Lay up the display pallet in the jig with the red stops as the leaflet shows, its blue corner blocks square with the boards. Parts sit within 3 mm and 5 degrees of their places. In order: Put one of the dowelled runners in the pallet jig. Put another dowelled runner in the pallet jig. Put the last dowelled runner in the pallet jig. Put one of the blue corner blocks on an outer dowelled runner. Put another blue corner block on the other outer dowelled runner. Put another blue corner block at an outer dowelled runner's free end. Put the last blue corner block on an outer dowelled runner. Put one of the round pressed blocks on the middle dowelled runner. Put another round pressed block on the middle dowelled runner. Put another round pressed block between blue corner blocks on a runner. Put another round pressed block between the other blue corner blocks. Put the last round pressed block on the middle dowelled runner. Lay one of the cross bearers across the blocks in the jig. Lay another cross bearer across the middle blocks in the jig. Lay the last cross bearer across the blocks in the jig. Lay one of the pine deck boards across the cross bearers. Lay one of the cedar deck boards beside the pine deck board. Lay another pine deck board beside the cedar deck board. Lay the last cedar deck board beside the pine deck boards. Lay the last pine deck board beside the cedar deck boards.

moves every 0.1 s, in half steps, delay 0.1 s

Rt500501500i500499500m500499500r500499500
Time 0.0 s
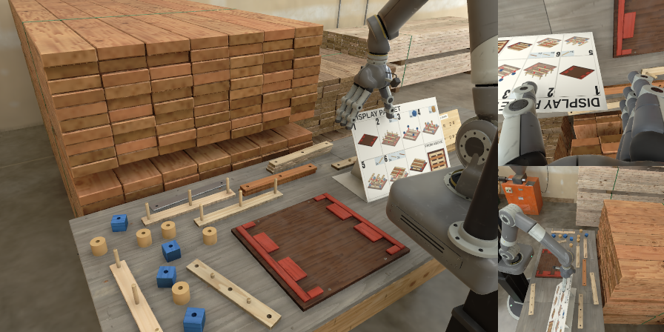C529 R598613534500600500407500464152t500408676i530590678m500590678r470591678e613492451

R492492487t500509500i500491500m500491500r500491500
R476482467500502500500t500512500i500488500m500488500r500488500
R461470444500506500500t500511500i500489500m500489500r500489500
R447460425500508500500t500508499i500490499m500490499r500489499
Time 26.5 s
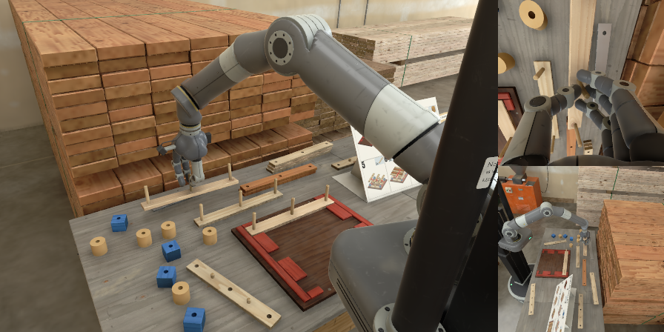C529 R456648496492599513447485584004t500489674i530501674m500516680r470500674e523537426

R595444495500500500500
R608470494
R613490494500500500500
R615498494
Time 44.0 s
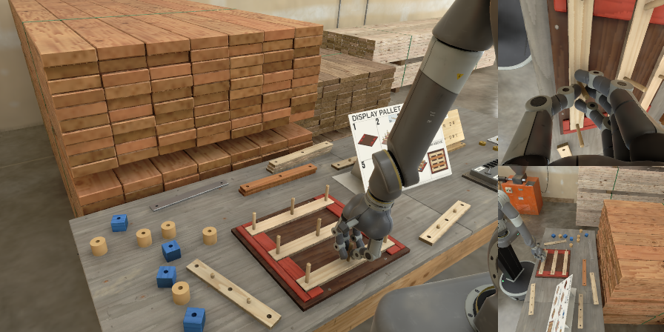C529 R566662428487597521450475583005t500489675i530498674m500517680r470499673e588502385

Rt500496500i500504500m500503500r500504500
Rt500495500i500505501m500503500r500505501
Rt500486500i500519503m500509499r500517503
Rt500479501i500528504m500515499r500525504
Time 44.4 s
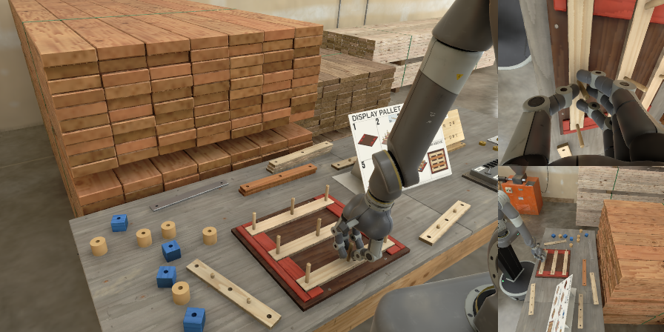C529 R566662428487597522450475583011t500486675i530501674m500520680r470502673e588502385

Rt500476500m500519498r500531503
Rt500483500i500519502m500513499r500523502
Rt500490500i500515501r500515501
hold
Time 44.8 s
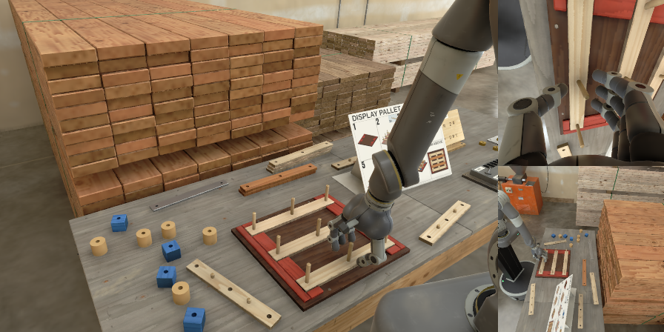C529 R566662428487597522450475583052t500462676i530529678m500538678r470534678e588502385

hold
hold
R500496500
R500472500
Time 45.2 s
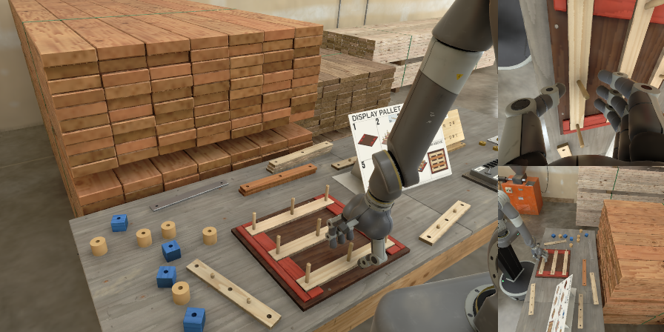C529 R566662428487597522450475583056t500460676i530538678m500539678r470538678e588502385

R498444499
R497418498500498500500
R487406498500496500500
R449426497497488498500
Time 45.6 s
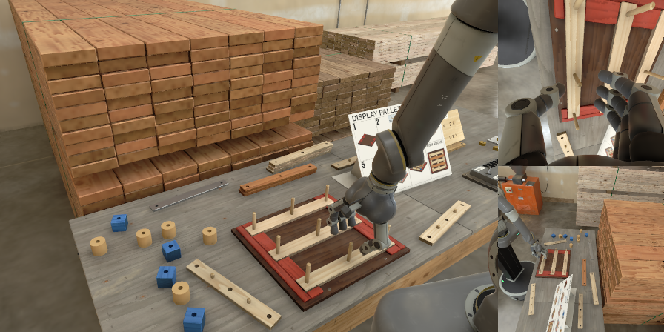C529 R565648428487597522449475582056t500460676i530538678m500539678r470538678e589495373

R410458494495478497500
R386484493495472497500
R383496491495470497500
R383498488495470497500
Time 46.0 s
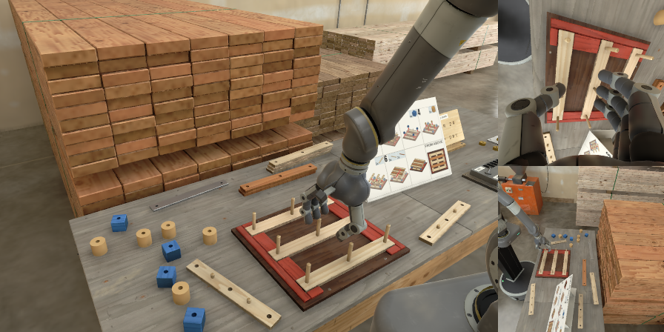C529 R545640426486598517435478573056t500460676i530538678m500539678r470538678e583491364

R381500489495470497500
R381500489495470497500
R384500489495470497500
R384500489498470496500
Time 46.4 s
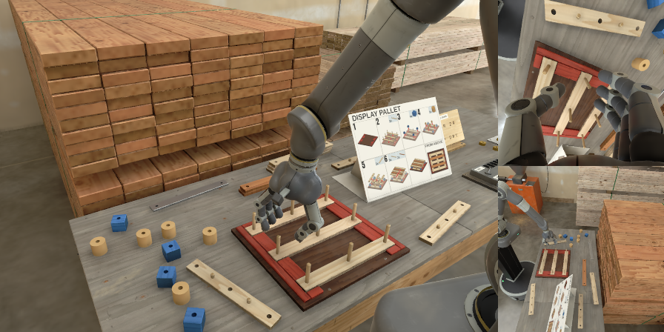C529 R519640424487599510419484556056t500460676i530538678m500539678r470538678e573495370

R381500489498472496500
R381500489498472496500
R384500489498470496500
R384498489498470496500
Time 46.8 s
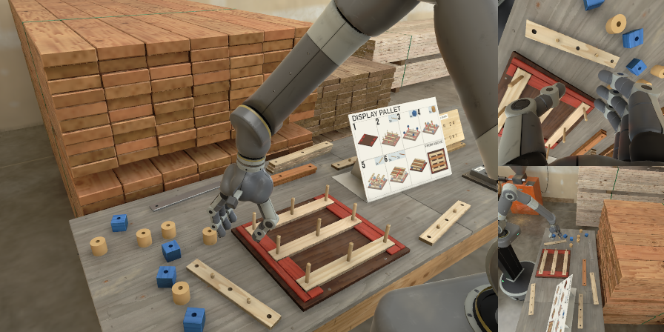C529 R492640421489599505408488537056t500460676i530538678m500539678r470538678e560502376

R383498488498472496500
R383500488499472494500
R384502489501470496500
R386510490499472497500
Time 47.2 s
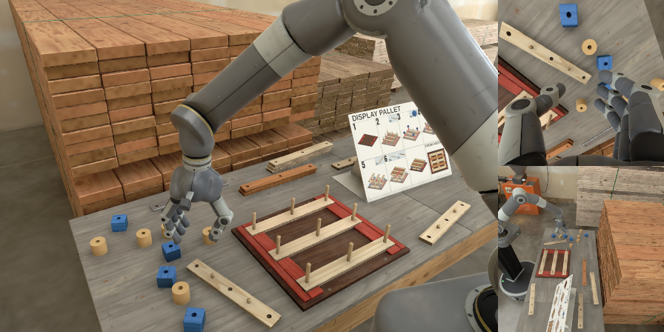C529 R469640419493600501402493518056t500460676i530538678m500539678r470538678e545513380

R397524491499476497500
R434550494501484498500
R473570496502492501500
R497566501
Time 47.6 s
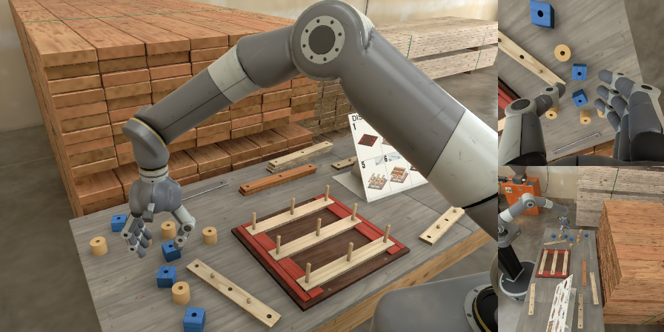C529 R448648417497600500400497499056t500460676i530538678m500539678r470538678e530528383

R502550501
R502528501
hold
hold
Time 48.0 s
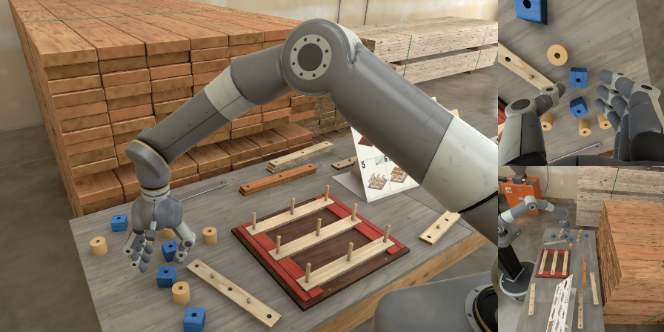C529 R447657417496600500400496499056t500460676i530538678m500539678r470538678e527534385

hold
R503520499500502500500
R503540499500504500500
R504548501
